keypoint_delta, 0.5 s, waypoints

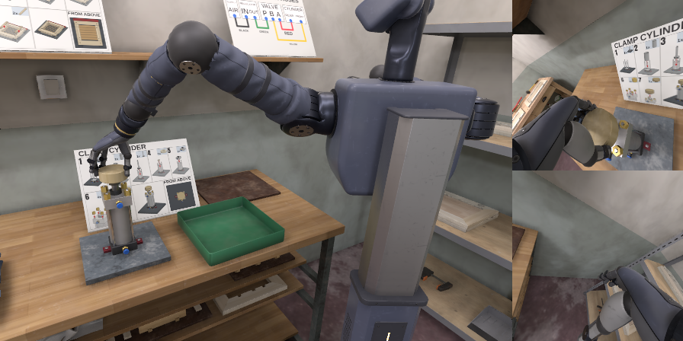R 432 279 1280, 0 100 0, 5 0 100, 96, tips 15 -12 123, 21 106 124, 4 106 125, -13 107 122, -28 104 102. L -399 364 877, 3 100 -3, 98 -3 -19, 68, tips 15 -14 124, 21 -97 126, 4 -97 125, -12 -92 121, -27 -94 108. Camera 647, 1 37 93, 100 -4 0

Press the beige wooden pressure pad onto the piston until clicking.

R501500500499500500499500500 L500492500485500503514498497t505453483i499525502m501521499r500500500l500500500
